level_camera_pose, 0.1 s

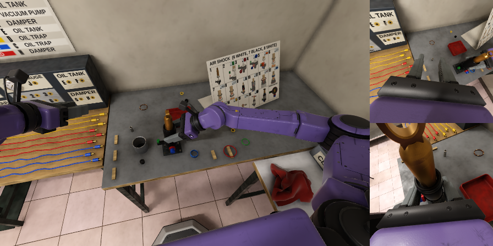R -61 536 357, -80 59 5, 6 -1 100, 54. L -325 363 332, 24 61 76, 95 0 -30, 39. Base. Camera 652, 0 80 60, 100 0 0
R485634339420559505506499600054 L419591333524561576595500470039 B500500500

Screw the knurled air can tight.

R485634339423558527533500594044 L419591333523561576595500470039
